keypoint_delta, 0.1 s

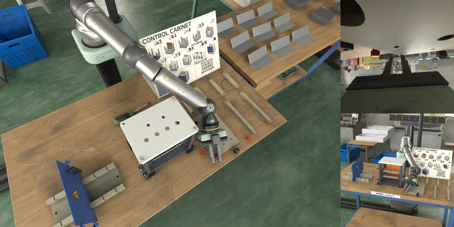R 208 719 169, 19 53 -83, 97 0 23, 20. Base. Camera 750, 2 88 47, 100 -2 0

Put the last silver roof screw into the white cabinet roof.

R500504499500499501500499501
